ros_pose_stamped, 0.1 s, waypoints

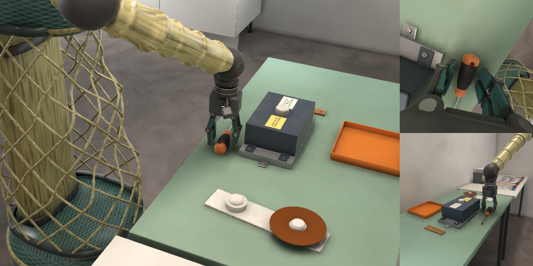R 653 -142 852, 0 0 -100, -99 -13 0, 53. Camera 1088 -1362 1701, -32 78 -54, 92 40 3
pose: {position: {x: 0.6534, y: -0.1423, z: 0.8521}, orientation: {x: -0.751, y: 0.660, z: 0.002, w: 0.000}}
gripper: {position: 0.0526}

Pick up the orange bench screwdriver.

pose: {position: {x: 0.6533, y: -0.1415, z: 0.8415}, orientation: {x: -0.751, y: 0.660, z: 0.001, w: 0.002}}
